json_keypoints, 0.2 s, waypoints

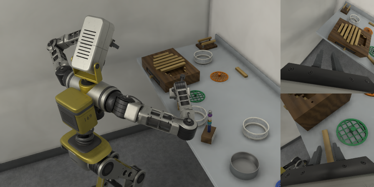R 472 -221 40, 46 38 -80, 64 -77 0, 37. L 442 241 250, 67 -6 -74, -9 -100 0, 26. Base. Camera -667 -1070 1174, 55 57 -61, 67 -74 -8
{"right": {"points": [416.4, -266.6, 136.4, 453.7, -198.8, 40.4, 489.9, -242.2, 40.4]}, "left": {"points": [362.0, 248.2, 338.7, 439.9, 217.6, 249.6, 444.3, 263.5, 249.6]}, "base": [0.0, 0.0, 0.000]}

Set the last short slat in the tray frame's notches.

{"right": {"points": [420.7, -262.6, 124.2, 458.1, -194.7, 28.4, 494.3, -238.1, 28.4]}, "left": {"points": [362.0, 248.1, 338.8, 439.9, 217.4, 249.7, 444.2, 263.4, 249.7]}, "base": [-0.2, 0.0, 0.000]}
